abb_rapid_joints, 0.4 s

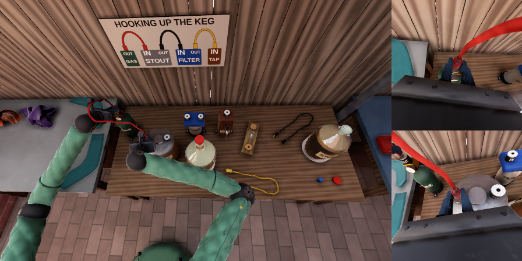R joints 52 48 -48 127 -153 92 62, 774 -239 279, 77 -9 -63, -12 -99 -1, 18. L joints 62 14 -50 88 -146 70 27, 990 -83 298, 71 -36 -60, -45 -89 1, 18. Torso joints 592. Base. Camera 331 -442 1125, 44 -6 -89, -23 -97 -5
T_ROB_R: MoveAbsJ [51.9,48.1,-47.8,126.7,-152.6,92.2,62.0], vmax, fine, tool0;
T_ROB_R: g_MoveTo 18.4;
T_ROB_L: MoveAbsJ [62.4,14.4,-49.9,87.9,-146.2,69.7,27.4], vmax, fine, tool0;
T_ROB_L: g_MoveTo 18.5;
Set_torso [592.3];
Set_base [0.0,0.0,0.0];

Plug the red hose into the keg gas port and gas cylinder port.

T_ROB_R: MoveAbsJ [51.1,48.1,-48.2,126.2,-153.2,91.5,62.1], vmax, fine, tool0;
T_ROB_R: g_MoveTo 0.0;
T_ROB_L: MoveAbsJ [61.8,14.3,-50.3,87.4,-146.4,69.1,27.3], vmax, fine, tool0;
T_ROB_L: g_MoveTo 0.0;
Set_torso [591.5];
Set_base [0.0,0.1,0.0];
